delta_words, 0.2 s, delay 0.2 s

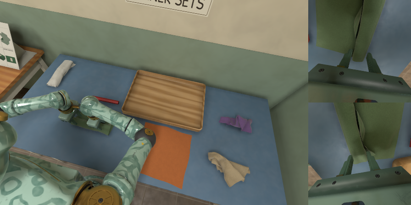R -254 820 357, 1 100 1, 24 -1 97, 41. L -398 822 389, 1 100 1, -24 1 -97, 44. Base. Camera 874, 4 85 53, 100 -5 0

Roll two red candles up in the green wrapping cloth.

R right 9 up 21 away 23 tipaway 0 close 8 L right 2 up 20 away 23 close 11 B500500500
